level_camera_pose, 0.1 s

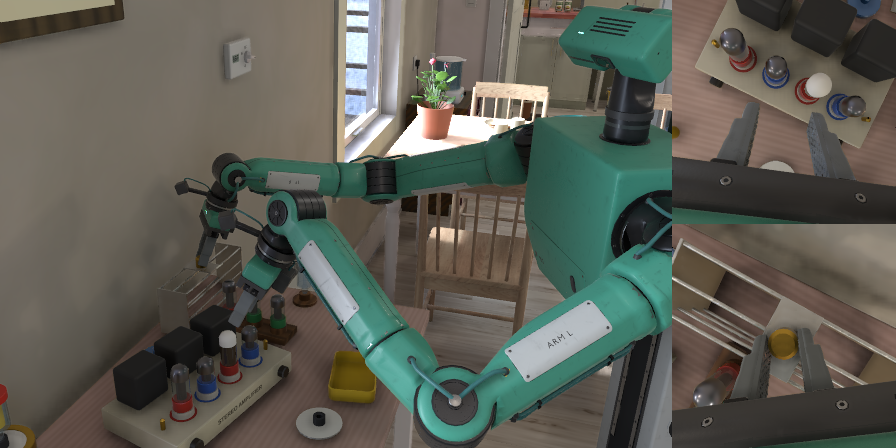R -293 676 1373, -34 93 -12, -32 1 95, 24. L -149 581 982, -44 89 9, 25 3 97, 43. Base. Camera 806, 0 40 92, 100 -1 0
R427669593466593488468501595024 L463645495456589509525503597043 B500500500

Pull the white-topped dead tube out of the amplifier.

R427669593466593488468501595000 L457651503462592509525501597043
